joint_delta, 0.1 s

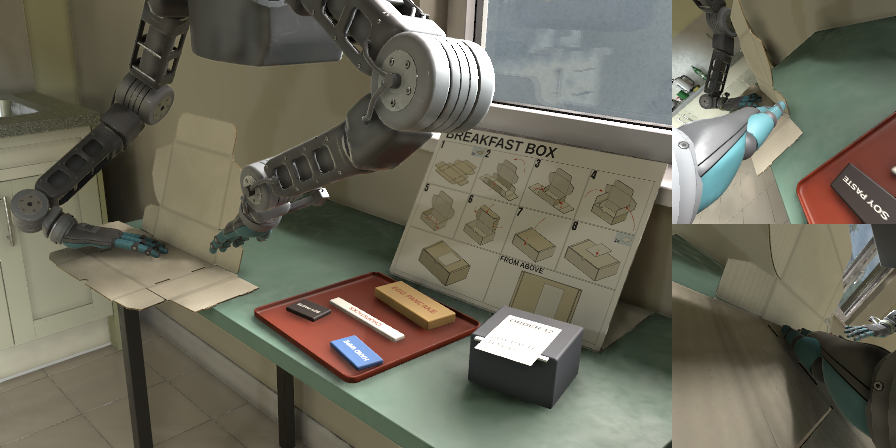R joints 2 36 -36 78 80 -100 -133, 205 -246 751, -31 20 -93, -78 50 37, 30, tips 56 104 75, 27 143 97, 4 154 101, -18 145 97. L joints 1 72 -82 137 17 -28 -11, 77 134 858, 0 -2 -100, -2 100 -2, 30, tips 55 -104 75, 26 -145 95, 4 -153 102, -18 -145 97. Torso joints 482. Base. Camera 508 1123 1330, -48 -81 -33, -86 51 0

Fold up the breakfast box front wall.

R488506495522471532512485t500500500i499490510m501487512r500494506 L580427488483630429445499i501500501m500500500r500500501 B500500500
